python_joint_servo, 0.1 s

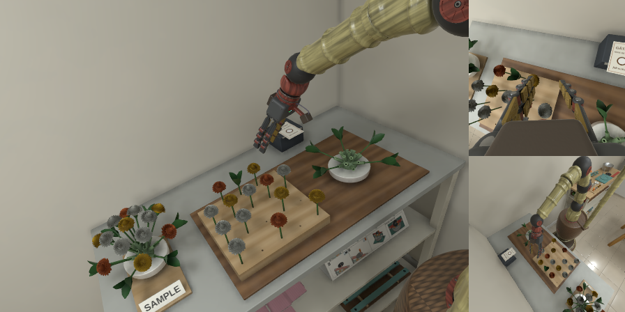R joints -19 6 26 90 26 37 -34, 631 284 205, 28 38 -88, 59 -79 -16, 58. Torso joints 116. Base. Camera -161 455 761, 81 -5 -59, -21 -96 -20
arm.servo_j([-0.327, 0.101, 0.461, 1.566, 0.461, 0.653, -0.593])
arm.gripper.move(0.058)
torso.move(0.116)
base.move(0.000, 0.000, 0.000)

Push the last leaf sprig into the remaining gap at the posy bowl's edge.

arm.servo_j([-0.409, 0.041, 0.526, 1.614, 0.546, 0.487, -0.740])
